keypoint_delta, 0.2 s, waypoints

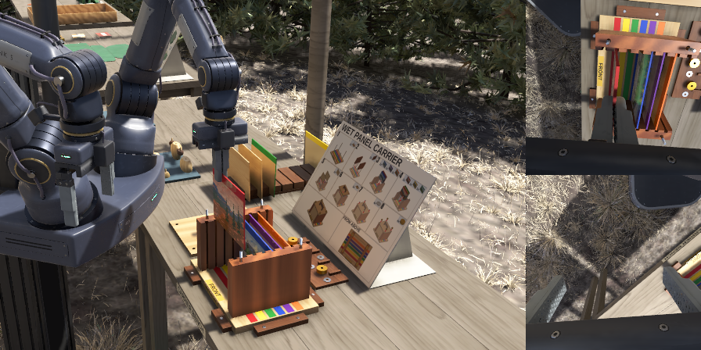R -281 488 961, 0 100 0, 27 0 96, 110. L -79 570 1268, 2 100 -5, 91 0 42, 2. Base. Camera 1629, 1 41 91, 100 -2 0

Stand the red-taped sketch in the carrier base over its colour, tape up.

R500500500 L500502499497499498506499502 B500500500
